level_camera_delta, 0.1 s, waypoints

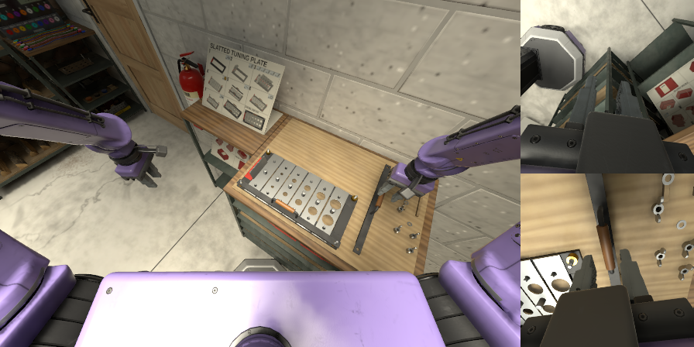R 429 529 250, -1 100 0, 82 0 -57, 33. L -354 499 289, 0 100 -1, 4 1 100, 28. Base. Head 0 58. Camera 630, 0 85 53, 100 0 0

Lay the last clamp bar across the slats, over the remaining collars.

R499520502 L499500500500499500500 B500500500 E499499
